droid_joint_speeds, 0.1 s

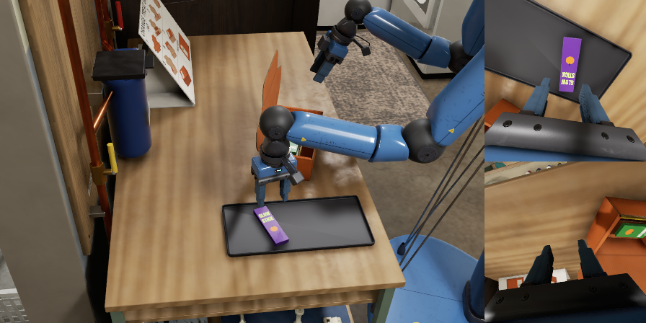R joints 4 2 111 9 -89 -21, 524 -208 923, 40 13 -91, -33 94 -1, 44. L joints 11 20 82 1 -102 -66, 549 303 873, 0 -1 -100, 82 57 -1, 51. Torso joints 734. Base. Camera 379 1279 1822, 19 -74 -65, -97 -26 1

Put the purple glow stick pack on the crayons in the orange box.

[0.00, 0.00, 0.00, 0.00, 0.00, 0.00, 0.54, 0.05, -0.03, 0.01, -0.02, 0.04, 0.01, 0.46, 0.000, 0.000, 0.000, 0.00]
